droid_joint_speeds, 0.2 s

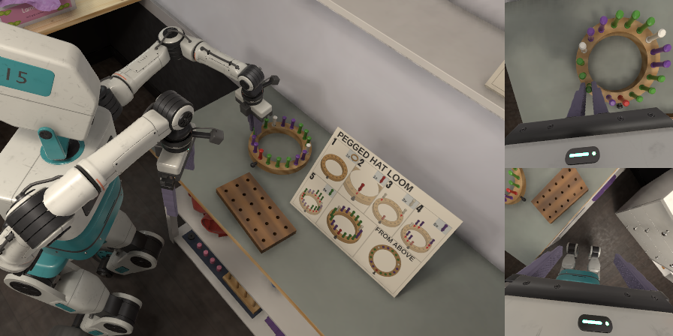R joints 149 10 -112 77 -32 98 -120, 371 -25 317, 0 0 -100, 0 -100 0, 128. L joints 112 67 -106 94 89 -91 79, 485 438 68, 11 14 -98, 80 -60 0, 14. Torso joints 212. Base. Camera 590 -592 1178, -6 61 -79, 98 19 8

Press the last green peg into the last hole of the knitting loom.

[-0.01, -0.01, 0.00, -0.02, 0.00, 0.01, 0.00, 0.00, -0.09, 0.02, -0.02, 0.02, -0.04, 0.10, 0.02, 1.00, -0.001, 0.000, 0.000, 0.00]
